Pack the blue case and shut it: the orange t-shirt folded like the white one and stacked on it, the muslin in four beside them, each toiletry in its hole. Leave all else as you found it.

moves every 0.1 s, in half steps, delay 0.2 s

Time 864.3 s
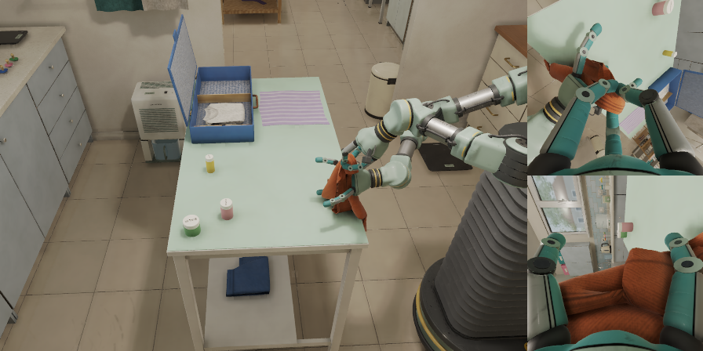C542 R544728493401510491514586451142t500418646i571541646m429541646e641704555 L559700488449584520414453480000t500507647i508503647m498492648e640648426

hold
hold
hold
L504496500
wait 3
Rt500510500i492496500m508495500
R503496499t500513500i489494500m511493500
R501496498t500512500i490494500m510494500
Rt500508500i490494500m510494500
Rt500505500i490494500m510494500
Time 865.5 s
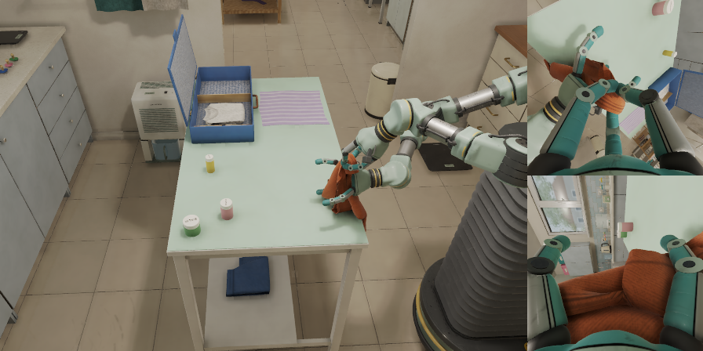C542 R544728493401511491514586451131t500427646i564537647m436537647e641704555 L560700488449584520414453480000t500507647i508503647m498492648e640648426

Rt500505500i490494500m510494500
Rt500505500i490494500m510494500
Rt500507500i490494500m510494500
Rt500508500i490494500m510494500
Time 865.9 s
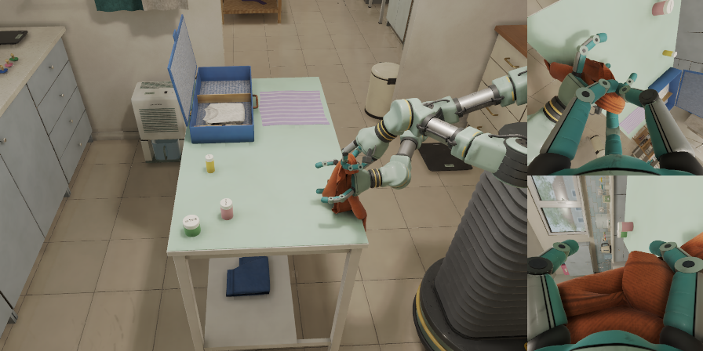C542 R544728492401511491514586451106t500436647i552530647m448530647e641704555 L560700488449584520414453480000t500507647i508503647m498492648e640648426

Rt500509500i490494500m510494500
Rt500509500i489494500m510494500
Rt500508500i489494500m511494500
Rt500510500i489494500m511494500
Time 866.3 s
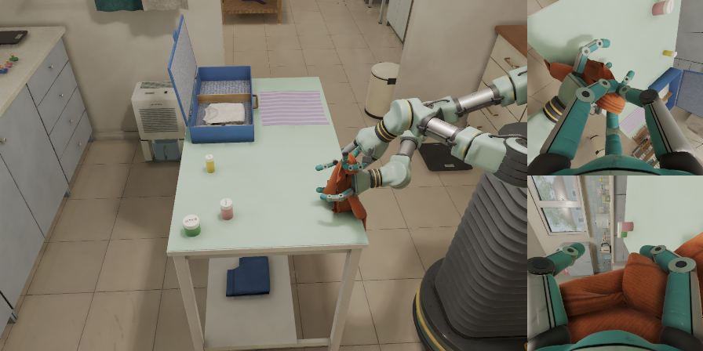C542 R544728492401511491514586451082t500446647i540523647m460523647e641704555 L560700488449584520414453480000t500507647i508503647m498492648e640648426

Rt500512500i489494500m511494500
Rt500512500i495497500m505497500
Rt500512500i495497500m505497500
Rt500512500
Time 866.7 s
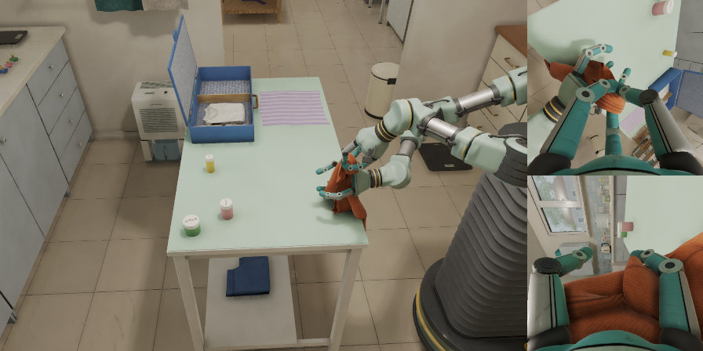C542 R544728492401511491514586451054t500458647i527516647m473516647e641704555 L560700488449584520414453480000t500507647i508503647m498492648e640648426

Rt500506499i490494497m510494497
Rt500517493i475486487m525485487
Rt500525487i465480476m535480476
Rt500517493i478488487m521488487
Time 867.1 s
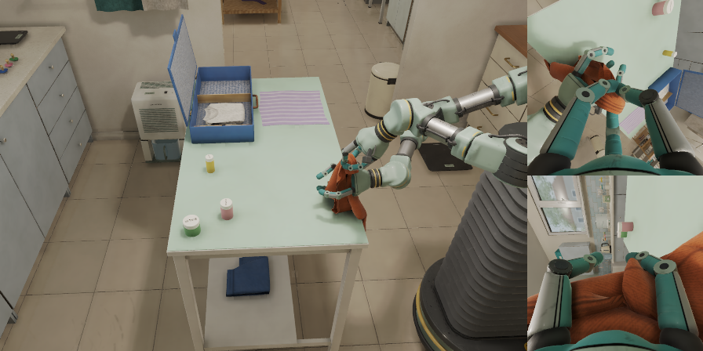C542 R544728492401511491514586451035t500472646i521512646m479512646e641704555 L560700488449584520414453480000t500507647i508503647m498492648e640648426

R503498499t500502501i492498499m508498499
Rt500496504i497502502m504502502
R502498497t500496503i498502502m502503502
R502498497t500499502i497501502m503502502
